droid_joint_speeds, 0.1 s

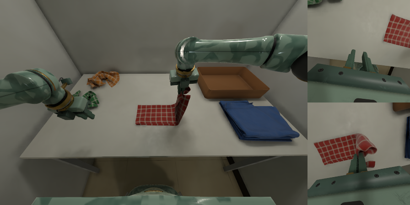R joints 110 27 -105 94 121 -99 96, 531 -135 205, 14 -10 -99, 1 -99 10, 3. L joints 90 74 -84 133 108 -96 89, 397 281 183, 20 -9 -98, -2 -100 9, 22. Torso joints 321. Base. Head 0 49. Camera 151 0 554, 66 0 -75, 0 -100 0

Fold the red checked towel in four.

[0.00, 0.00, 0.00, 0.00, 0.00, 0.00, 0.00, 0.98, 0.00, 0.00, 0.00, 0.00, 0.00, 0.00, 0.00, 0.80, 0.000, 0.000, 0.000, 0.00, 0.00, 0.00]
